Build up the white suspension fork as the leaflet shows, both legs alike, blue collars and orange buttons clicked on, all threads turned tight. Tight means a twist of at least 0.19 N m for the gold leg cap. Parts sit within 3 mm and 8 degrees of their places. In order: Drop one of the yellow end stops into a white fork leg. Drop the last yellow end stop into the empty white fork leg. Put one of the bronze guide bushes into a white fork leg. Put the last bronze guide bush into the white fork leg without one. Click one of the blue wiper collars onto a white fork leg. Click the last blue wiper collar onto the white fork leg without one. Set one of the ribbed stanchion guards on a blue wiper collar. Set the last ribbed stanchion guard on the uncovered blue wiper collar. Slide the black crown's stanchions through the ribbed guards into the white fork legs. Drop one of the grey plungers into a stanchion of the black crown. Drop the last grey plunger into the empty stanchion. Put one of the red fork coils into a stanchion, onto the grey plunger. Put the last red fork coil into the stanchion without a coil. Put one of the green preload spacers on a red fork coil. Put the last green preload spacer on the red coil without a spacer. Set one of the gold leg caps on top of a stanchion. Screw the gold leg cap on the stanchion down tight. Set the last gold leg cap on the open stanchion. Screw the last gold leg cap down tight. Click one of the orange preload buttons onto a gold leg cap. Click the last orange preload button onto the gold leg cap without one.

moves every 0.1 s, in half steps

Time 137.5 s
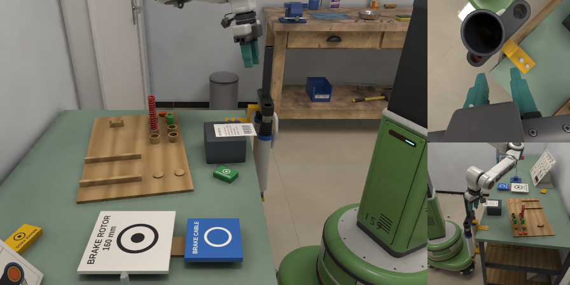C529 R530586541519597488447500415032e476517479

R401500450500470500500e460498405
R401500450500472500500e467494407
R403500452499472498500e474494409
R401500453497472500500e481496414
R400500452498472501500e485494415
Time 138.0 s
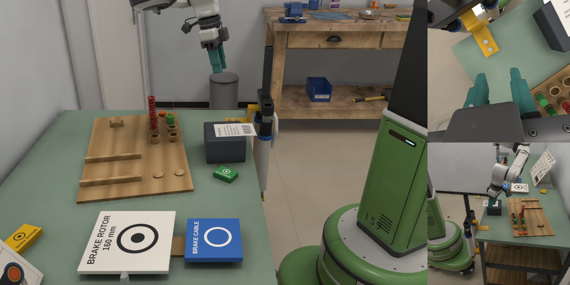C529 R504587528522597493471500404032e468516454

R401500453500470500500e489492420
R401500453500470500500
R403500452498472501500
R401500450498472501500
R400500452500472500500e501492443
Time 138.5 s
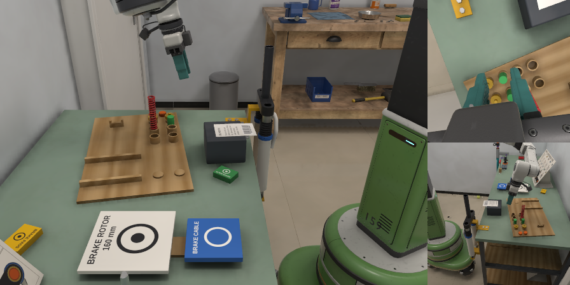C529 R477587515523597499498500400032e467515434

R401500453501472502500e502490451
R408502455501472502500e503494461
R433522465500480500500
R462538480498488501500
R485530495
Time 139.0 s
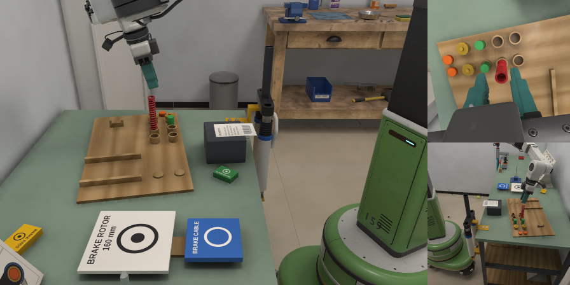C529 R457591505523597504518500402032e468516425

hold
R500500500
hold
R501504502
R501520502
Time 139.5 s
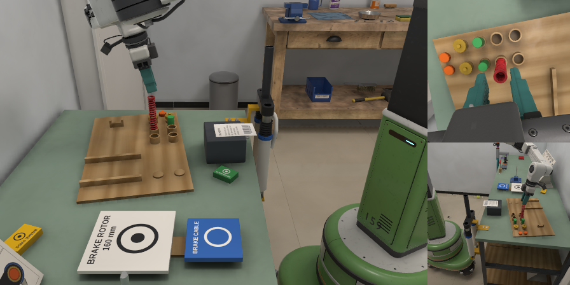C529 R456593505522597504519500402032e468516426

R503540500
R503548500
R501544502
R500526500
hold
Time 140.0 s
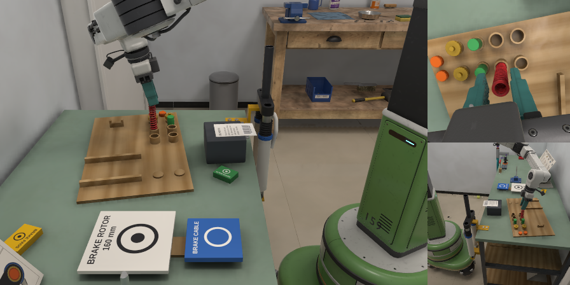C529 R457603505522597504519500402032e470522428

hold
R500500500500500500479
hold
hold
hold
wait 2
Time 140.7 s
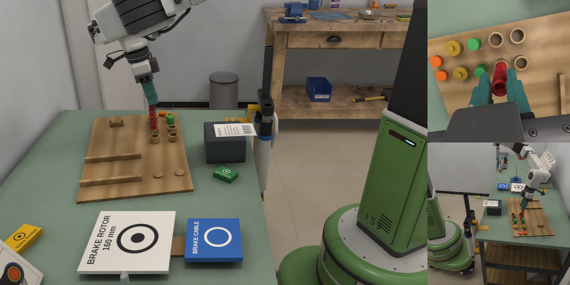C529 R457603505522597504519500402022e470522428

hold
hold
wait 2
R502476499e493482495
R502450499e489468491
R500426500e488460489
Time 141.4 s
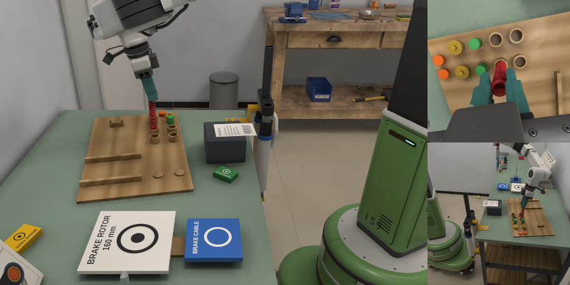C529 R457598505522597504519500402021e469519426

R503414503e490456485
R517404504502494499500e490452482
R536408505500488500500e491454481
R564430510500480500500e496468483
R591458516499472498500e499488487
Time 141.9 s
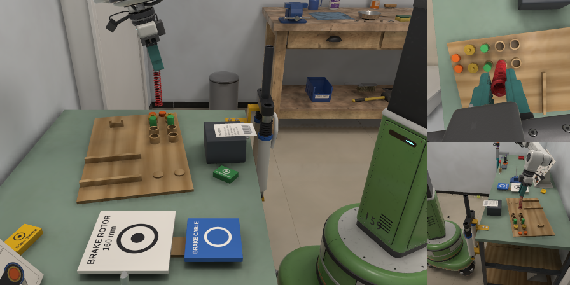C529 R464576506521598506527500404021e466508422

R605478517500468497500e502500490
R609492519502466499500
R611498518500466500500
R611498518499466498500
R611498518499466498500e497514527
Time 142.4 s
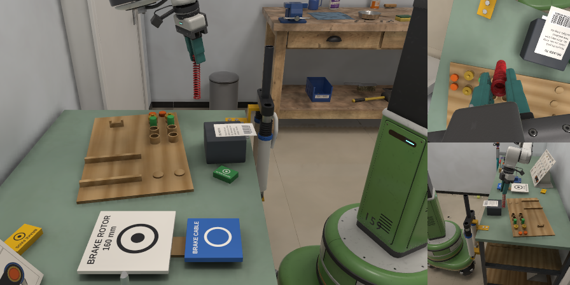C529 R493573511518597512555500416021e467510423

R609500519500466500500e496512541
R609500519500466500500e496516551
R609498516502464499500e501522562
R609498516500464500500
R608498518499466498500
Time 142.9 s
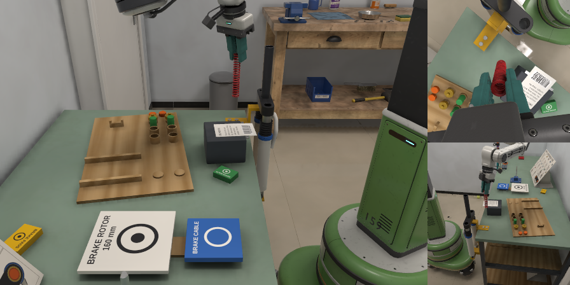C529 R522573516513597518579501438021e467515438

R608498518499466498500
R604504516502468499500
R576522511502476499500
R542538506500486500500
R515528503
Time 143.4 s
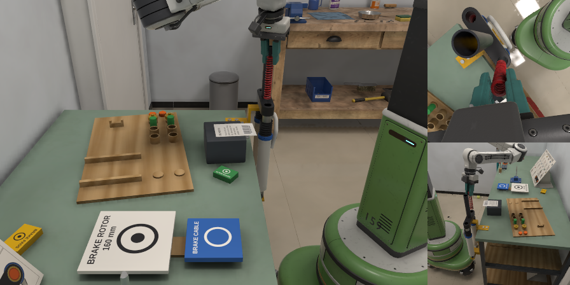C529 R544577519509597521591500458021e473526458

R506510500500498500500
hold
hold
R498510501e499498498
R498520501
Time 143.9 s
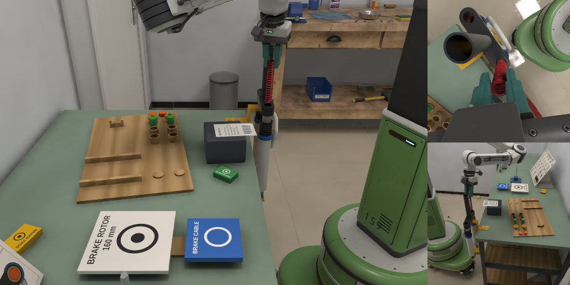C529 R545580520509597521591500459021e473527458

R500522500
R500518500
R500510500
hold
hold
hold
